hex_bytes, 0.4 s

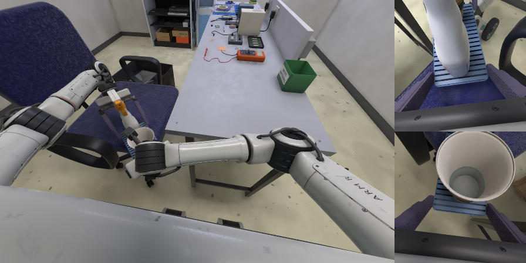R -173 478 221, -30 87 38, 79 0 61, 120. L -294 478 376, 36 81 -47, -79 0 -61, 120. Camera 1094, 0 80 60, 100 0 0

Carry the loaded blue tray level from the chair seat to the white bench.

80E7FC7EF80080080032080F7FC7F2800800800320
